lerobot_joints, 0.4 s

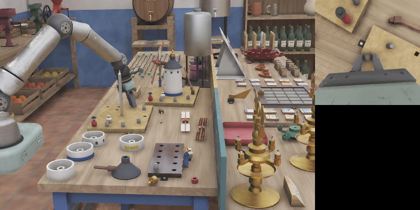R joints -47 45 5 84 -14 38 30, 472 491 37, 23 13 -96, 50 -87 0, 30. Torso joints 452. Base. Camera 795 -1416 647, -10 95 -31, 99 10 -3
{"j1.pos": -47.0, "j2.pos": 44.6, "j3.pos": 5.1, "j4.pos": 83.9, "j5.pos": -14.1, "j6.pos": 38.0, "j7.pos": 30.4, "grip.pos": 28, "t1.pos": 451.6, "forward.pos": 0.0, "left.pos": 0.0, "turn_left.pos": 0.0}

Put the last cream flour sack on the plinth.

{"j1.pos": -47.1, "j2.pos": 41.6, "j3.pos": 4.5, "j4.pos": 83.3, "j5.pos": -13.4, "j6.pos": 42.0, "j7.pos": 31.6, "grip.pos": 28, "t1.pos": 451.6, "forward.pos": -0.1, "left.pos": 0.0, "turn_left.pos": 0.0}
